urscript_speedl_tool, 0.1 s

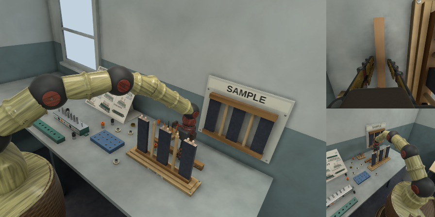R 179 783 919, 0 100 0, -61 0 -79, 44. Base. Camera 812, 4 48 88, 100 -9 0

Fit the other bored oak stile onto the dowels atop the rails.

speedl(in_tool([0.000, 0.002, -0.004, 0.00, 0.00, 0.00]), a=5)
rq_move(243)
set_base([0.000, 0.000, 0.00])
